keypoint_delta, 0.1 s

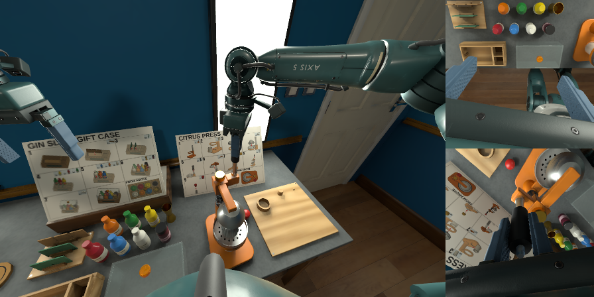R 39 252 331, -1 100 0, -32 0 -95, 24. L -338 175 215, 0 100 1, 100 0 6, 110. Base. Camera 618, 0 60 80, 100 0 0

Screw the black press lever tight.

R500500500500500472499500528 L500500500 B500500500
